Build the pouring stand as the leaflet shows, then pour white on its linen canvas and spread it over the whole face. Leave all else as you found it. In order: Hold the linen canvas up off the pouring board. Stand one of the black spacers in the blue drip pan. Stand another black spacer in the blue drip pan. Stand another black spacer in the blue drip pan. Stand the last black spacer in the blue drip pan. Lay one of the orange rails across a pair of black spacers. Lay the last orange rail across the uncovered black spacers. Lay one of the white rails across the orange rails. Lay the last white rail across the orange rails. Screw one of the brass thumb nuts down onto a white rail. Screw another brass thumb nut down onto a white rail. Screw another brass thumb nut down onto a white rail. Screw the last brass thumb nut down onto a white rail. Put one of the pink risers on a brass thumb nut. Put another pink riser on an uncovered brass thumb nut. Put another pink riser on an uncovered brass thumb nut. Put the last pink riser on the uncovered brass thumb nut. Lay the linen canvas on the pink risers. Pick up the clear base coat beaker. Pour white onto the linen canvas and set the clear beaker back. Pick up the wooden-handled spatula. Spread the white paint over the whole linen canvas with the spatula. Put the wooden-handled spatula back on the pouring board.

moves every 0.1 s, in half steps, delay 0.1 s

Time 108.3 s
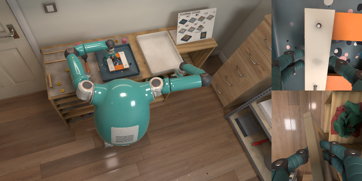C562 R637875472500600500462500593009t500487644i512513645m488512646e649770415 L487857498500600500595500532049t500534645i512467647m488467646e420796465

Lm500499500
L498498501
L497480499500496500500
L490462495501492502500
L455462489500482500500
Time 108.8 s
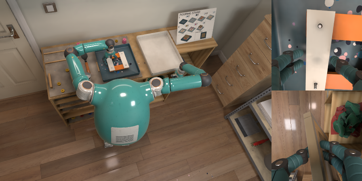C562 R637875472500600500462500593009t500487644i512513645m488512646e649770415 L486854498500600500594500534052t500535645i512466647m488466646e419795465

L418472480500470500500
L393486472500464500500
L385496469500464500500
L382500470498466501500
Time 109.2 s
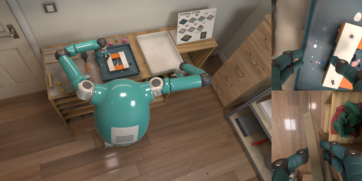C562 R637875472500600500462500593009t500487644i512513645m488512646e649770415 L469849493500600501585500553052t500535645i512466647m488466646e407791457

L384500471498466501500
L384498469500464500500
L381500468500464500500
L382500470498466501500e447468411
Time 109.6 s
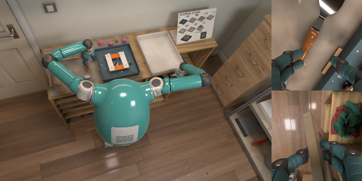C562 R637875472500600500462500593009t500487644i512513645m488512646e649770415 L443849487500600501568500573052t500535645i512466647m488466646e389787440

L384500469498464501500e459462413
L384500471501464502500
L384500471501466502500
L387500472500466500500
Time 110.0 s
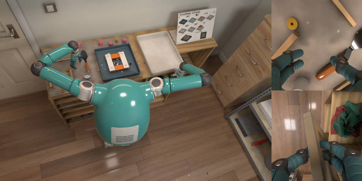C562 R637875472500600500462500593009t500487644i512513645m488512645e649770415 L418849480500600500546500589052t500535645i512466647m488466646e379780420

L398500474500468500500
L429512482500474500500
L462524491498482501500
L486518497498490501500
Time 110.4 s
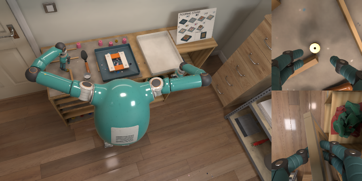C562 R637875472500600500462500593009t500487644i512513645m488512646e649770415 L400850475500600500527500596052t500535645i512466647m488466646e376775407

hold
hold
hold
L502506499t500495500i500505500m500505500
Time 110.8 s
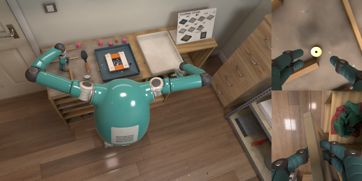C562 R637875472500600500462500593009t500487644i512513645m488512646e649770415 L399852475500600500524500597052t500535645i512466647m488466646e376776406

L502510499
L502512499i500505500
L500510500t500496500i500505500m500505500
L500512500t500496500i500505500m500505500
